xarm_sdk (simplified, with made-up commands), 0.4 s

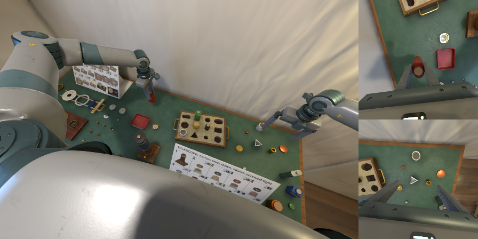R 556 -359 179, 0 0 -100, -14 -99 0, 128. L 585 385 141, 0 1 -100, -100 3 0, 37. Base. Camera 119 23 813, 46 17 -87, 34 -94 0
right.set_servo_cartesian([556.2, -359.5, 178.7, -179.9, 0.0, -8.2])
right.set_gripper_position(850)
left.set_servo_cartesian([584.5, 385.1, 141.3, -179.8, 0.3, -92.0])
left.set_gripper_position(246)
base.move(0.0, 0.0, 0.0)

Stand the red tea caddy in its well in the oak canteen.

right.set_servo_cartesian([556.2, -360.1, 178.7, -179.9, 0.0, -8.2])
left.set_servo_cartesian([590.7, 269.4, 176.3, -180.0, -0.2, -89.3])
left.set_gripper_position(180)
base.move(0.0, 0.1, 0.0)
